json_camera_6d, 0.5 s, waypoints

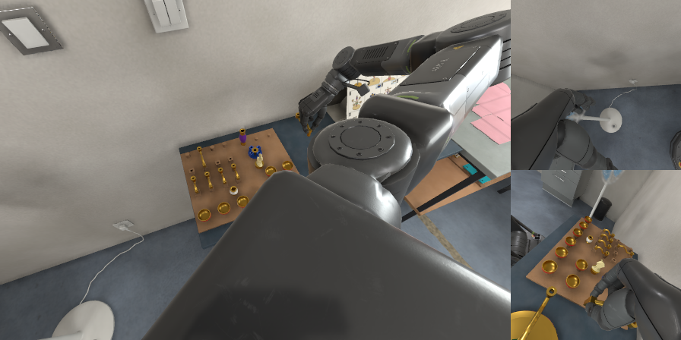R 188 -141 722, 4 65 76, -94 29 -19, 0, tips 15 36 123, 16 57 124, 7 45 62, -10 43 56, -22 41 51. L -510 93 129, 21 65 73, 79 33 -52, 96, tips 15 12 123, 21 -106 124, 4 -106 125, -13 -107 122, -28 -104 102. Base. Head -55 57. Camera 701, 0 -54 -84
{"right": {"position": [0.188, -0.141, 0.722], "rotation": [0.345, 0.704, -0.621, -0.938, 0.288, -0.194], "gripper": 0.000, "thumb": [0.015, 0.036, 0.123], "index": [0.016, 0.057, 0.124], "middle": [0.007, 0.045, 0.062], "ring": [-0.010, 0.043, 0.056], "little": [-0.022, 0.041, 0.051]}, "left": {"position": [-0.510, 0.093, 0.129], "rotation": [0.575, -0.687, 0.444, 0.790, 0.325, -0.520], "gripper": 0.096, "thumb": [0.015, 0.012, 0.123], "index": [0.021, -0.106, 0.124], "middle": [0.004, -0.106, 0.125], "ring": [-0.013, -0.107, 0.122], "little": [-0.028, -0.104, 0.102]}, "base": [0.000, 0.000, 0.000], "head": [-0.958, 0.994]}

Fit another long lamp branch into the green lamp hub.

{"right": {"position": [0.290, -0.138, 0.740], "rotation": [0.345, 0.713, -0.611, -0.938, 0.289, -0.192], "gripper": 0.000, "thumb": [0.018, 0.059, 0.114], "index": [0.021, 0.033, 0.113], "middle": [0.007, 0.045, 0.062], "ring": [-0.010, 0.043, 0.056], "little": [-0.021, 0.040, 0.052]}, "left": {"position": [-0.510, 0.094, 0.129], "rotation": [0.575, -0.687, 0.444, 0.790, 0.325, -0.520], "gripper": 0.096, "thumb": [0.015, 0.012, 0.123], "index": [0.021, -0.106, 0.124], "middle": [0.004, -0.106, 0.125], "ring": [-0.013, -0.107, 0.122], "little": [-0.028, -0.104, 0.102]}, "base": [0.000, 0.000, 0.000], "head": [-0.958, 0.994]}
